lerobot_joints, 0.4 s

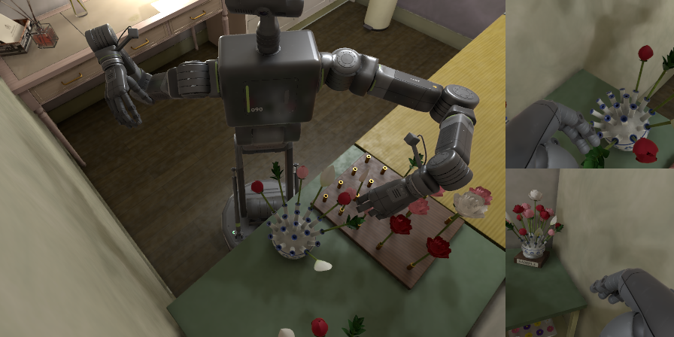R joints 137 141 -59 136 -49 102 -156, 94 -375 420, 26 44 -86, 96 -10 25, 96, tips 15 -12 123, 21 106 124, 4 106 125, -13 107 122, -28 104 102. L joints 74 66 -63 102 119 -80 -30, 384 242 301, -24 -10 -97, -33 94 -1, 28, tips 15 -25 124, 24 -68 125, 6 -68 125, -10 -40 66, -22 -39 59. Torso joints 383. Base. Camera 773 -75 1092, -55 1 -83, 6 100 -3
{"right_j1.pos": 137.1, "right_j2.pos": 141.2, "right_j3.pos": -59.5, "right_j4.pos": 136.1, "right_j5.pos": -49.3, "right_j6.pos": 101.6, "right_j7.pos": -156.3, "right_grip.pos": 100, "right_thumb_x.pos": 14.9, "right_thumb_y.pos": -12.1, "right_thumb_z.pos": 123.1, "right_index_x.pos": 21.1, "right_index_y.pos": 105.7, "right_index_z.pos": 124.2, "right_middle_x.pos": 4.0, "right_middle_y.pos": 106.3, "right_middle_z.pos": 125.3, "right_ring_x.pos": -12.5, "right_ring_y.pos": 106.7, "right_ring_z.pos": 121.6, "right_little_x.pos": -28.2, "right_little_y.pos": 104.4, "right_little_z.pos": 102.2, "left_j1.pos": 74.3, "left_j2.pos": 65.7, "left_j3.pos": -62.7, "left_j4.pos": 102.3, "left_j5.pos": 118.8, "left_j6.pos": -79.7, "left_j7.pos": -30.1, "left_grip.pos": 29, "left_thumb_x.pos": 14.9, "left_thumb_y.pos": -25.1, "left_thumb_z.pos": 124.2, "left_index_x.pos": 23.7, "left_index_y.pos": -68.0, "left_index_z.pos": 125.5, "left_middle_x.pos": 5.7, "left_middle_y.pos": -67.9, "left_middle_z.pos": 124.8, "left_ring_x.pos": -10.1, "left_ring_y.pos": -40.1, "left_ring_z.pos": 66.0, "left_little_x.pos": -21.7, "left_little_y.pos": -38.8, "left_little_z.pos": 59.1, "t1.pos": 382.8, "forward.pos": 0.0, "left.pos": 0.0, "turn_left.pos": 0.0}

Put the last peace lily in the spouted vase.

{"right_j1.pos": 137.1, "right_j2.pos": 141.2, "right_j3.pos": -59.5, "right_j4.pos": 136.1, "right_j5.pos": -49.3, "right_j6.pos": 101.5, "right_j7.pos": -156.2, "right_grip.pos": 100, "right_thumb_x.pos": 14.9, "right_thumb_y.pos": -12.0, "right_thumb_z.pos": 123.1, "right_index_x.pos": 21.1, "right_index_y.pos": 105.6, "right_index_z.pos": 124.2, "right_middle_x.pos": 3.9, "right_middle_y.pos": 106.3, "right_middle_z.pos": 125.3, "right_ring_x.pos": -12.6, "right_ring_y.pos": 106.7, "right_ring_z.pos": 121.6, "right_little_x.pos": -28.2, "right_little_y.pos": 104.3, "right_little_z.pos": 102.2, "left_j1.pos": 71.0, "left_j2.pos": 67.8, "left_j3.pos": -60.3, "left_j4.pos": 103.3, "left_j5.pos": 124.3, "left_j6.pos": -85.3, "left_j7.pos": -47.5, "left_grip.pos": 30, "left_thumb_x.pos": 14.9, "left_thumb_y.pos": -25.0, "left_thumb_z.pos": 124.9, "left_index_x.pos": 23.7, "left_index_y.pos": -67.8, "left_index_z.pos": 125.5, "left_middle_x.pos": 5.7, "left_middle_y.pos": -67.9, "left_middle_z.pos": 124.7, "left_ring_x.pos": -10.1, "left_ring_y.pos": -40.1, "left_ring_z.pos": 66.5, "left_little_x.pos": -21.5, "left_little_y.pos": -38.8, "left_little_z.pos": 59.3, "t1.pos": 382.8, "forward.pos": 0.0, "left.pos": 0.0, "turn_left.pos": 0.0}
